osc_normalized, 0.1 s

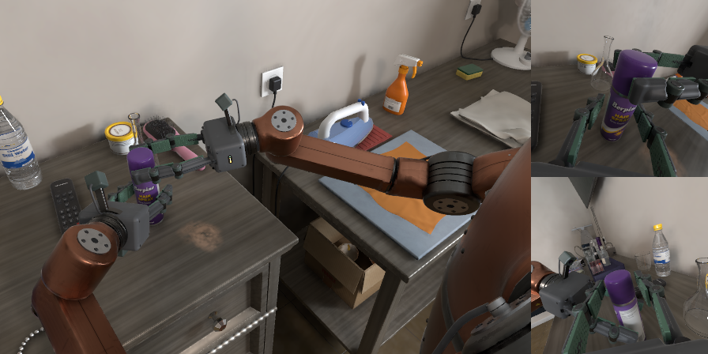R 668 300 145, 37 92 -10, 93 -37 1, 61. L 671 301 70, 66 -64 -39, -70 -72 0, 61. Camera 61 516 657, 58 -48 -66, -62 -79 3

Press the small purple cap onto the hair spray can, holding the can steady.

[-0.012, -0.037, 0.010, 0.007, 0.002, 0.000, -0.40, -0.030, 0.026, 0.021, 0.000, 0.000, 0.000, -0.41]
